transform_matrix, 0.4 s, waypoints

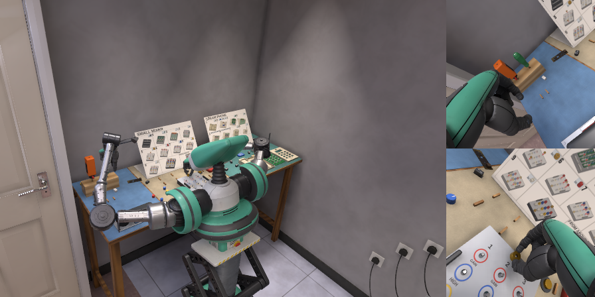R 543 -157 52, 1 1 -100, 95 31 1, 5, tips 13 32 124, 16 60 125, 7 45 62, -10 42 56, -22 42 51. L 473 328 291, 0 0 -100, -99 17 0, 18, tips 15 -24 125, 15 -70 125, 7 -43 74, -10 -40 66, -21 -39 60. Base. Camera -785 764 1065, 66 -60 -45, -63 -77 8
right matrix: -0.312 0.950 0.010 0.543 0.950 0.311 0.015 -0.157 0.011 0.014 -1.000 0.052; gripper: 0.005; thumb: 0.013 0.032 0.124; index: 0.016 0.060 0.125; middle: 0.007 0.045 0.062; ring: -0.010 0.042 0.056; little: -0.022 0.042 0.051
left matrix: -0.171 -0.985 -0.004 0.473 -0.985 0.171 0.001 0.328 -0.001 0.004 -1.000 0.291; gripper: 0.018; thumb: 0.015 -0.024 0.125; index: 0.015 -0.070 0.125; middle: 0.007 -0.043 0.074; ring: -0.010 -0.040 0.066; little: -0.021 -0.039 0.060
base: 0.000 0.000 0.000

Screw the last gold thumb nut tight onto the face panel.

right matrix: 0.542 0.840 0.007 0.542 0.840 -0.542 0.018 -0.154 0.019 -0.004 -1.000 0.052; gripper: 0.000; thumb: 0.017 0.044 0.121; index: 0.018 0.051 0.122; ring: -0.011 0.043 0.055
left matrix: -0.171 -0.985 -0.004 0.472 -0.985 0.171 0.001 0.329 0.000 0.004 -1.000 0.290; middle: 0.007 -0.044 0.074; ring: -0.010 -0.041 0.066
